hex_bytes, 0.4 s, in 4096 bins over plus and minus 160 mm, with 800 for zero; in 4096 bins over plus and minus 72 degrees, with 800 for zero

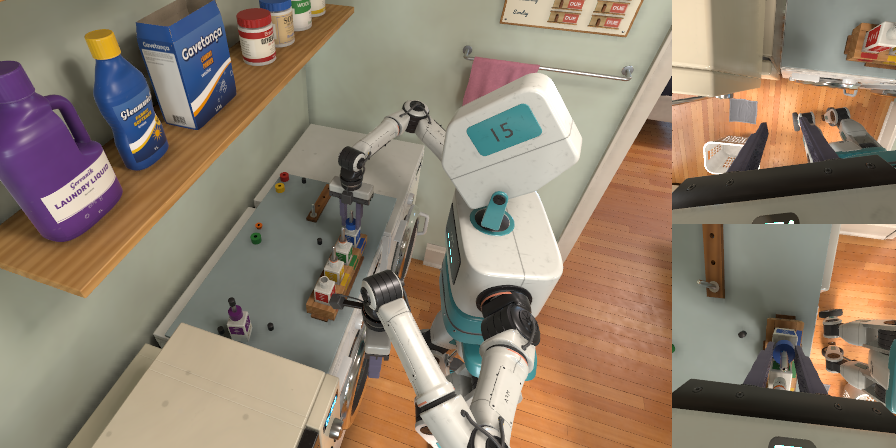R 36 977 977, 1 100 1, 92 -1 -39, 37. L 73 882 452, 0 100 0, 10 0 100, 60. Base. Camera 1121, -1 71 71, 100 1 0

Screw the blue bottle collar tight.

80B7FF8008057F9AC4C20800800800800800800888800800800
